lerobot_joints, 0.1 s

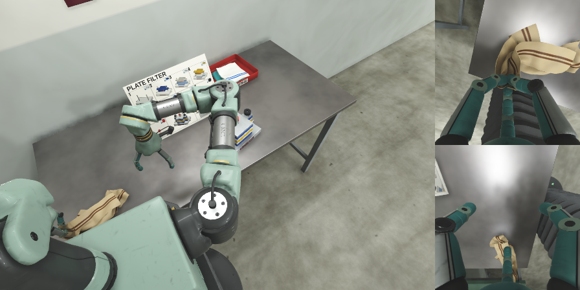R joints 88 37 -91 119 -127 108 72, 423 -142 179, -1 0 -100, -91 42 0, 120, tips 0 -68 147, 59 34 147, -59 34 147. L joints 88 58 -104 134 -130 94 18, 352 251 126, -1 -1 -100, 86 -51 0, 0, tips 0 6 147, 5 -5 146, -10 -5 146. Torso joints 461. Base. Camera -102 -171 913, 52 -23 -82, -47 -88 -5
{"right_j1.pos": 87.7, "right_j2.pos": 37.1, "right_j3.pos": -90.7, "right_j4.pos": 118.6, "right_j5.pos": -127.2, "right_j6.pos": 108.5, "right_j7.pos": 71.7, "right_grip.pos": 84, "right_thumb_x.pos": 0.0, "right_thumb_y.pos": -67.8, "right_thumb_z.pos": 147.0, "right_index_x.pos": 58.6, "right_index_y.pos": 33.8, "right_index_z.pos": 146.6, "right_middle_x.pos": -58.9, "right_middle_y.pos": 33.9, "right_middle_z.pos": 146.9, "left_j1.pos": 88.3, "left_j2.pos": 57.8, "left_j3.pos": -104.5, "left_j4.pos": 133.7, "left_j5.pos": -129.9, "left_j6.pos": 94.3, "left_j7.pos": 18.2, "left_grip.pos": 0, "left_thumb_x.pos": 0.0, "left_thumb_y.pos": 6.3, "left_thumb_z.pos": 146.8, "left_index_x.pos": 4.9, "left_index_y.pos": -4.8, "left_index_z.pos": 145.6, "left_middle_x.pos": -9.7, "left_middle_y.pos": -5.0, "left_middle_z.pos": 146.0, "t1.pos": 460.8, "forward.pos": 0.0, "left.pos": 0.0, "turn_left.pos": 0.0}

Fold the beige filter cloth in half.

{"right_j1.pos": 87.7, "right_j2.pos": 37.1, "right_j3.pos": -90.6, "right_j4.pos": 118.6, "right_j5.pos": -127.2, "right_j6.pos": 108.5, "right_j7.pos": 71.7, "right_grip.pos": 84, "right_thumb_x.pos": 0.0, "right_thumb_y.pos": -68.0, "right_thumb_z.pos": 147.0, "right_index_x.pos": 59.0, "right_index_y.pos": 33.9, "right_index_z.pos": 146.5, "right_middle_x.pos": -59.3, "right_middle_y.pos": 34.0, "right_middle_z.pos": 146.9, "left_j1.pos": 85.0, "left_j2.pos": 54.9, "left_j3.pos": -103.5, "left_j4.pos": 136.6, "left_j5.pos": -133.6, "left_j6.pos": 95.4, "left_j7.pos": 30.2, "left_grip.pos": 31, "left_thumb_x.pos": 0.0, "left_thumb_y.pos": -25.1, "left_thumb_z.pos": 123.1, "left_index_x.pos": -28.5, "left_index_y.pos": 16.8, "left_index_z.pos": 110.1, "left_middle_x.pos": 27.8, "left_middle_y.pos": 15.7, "left_middle_z.pos": 111.5, "t1.pos": 460.8, "forward.pos": 0.0, "left.pos": 0.0, "turn_left.pos": 0.0}
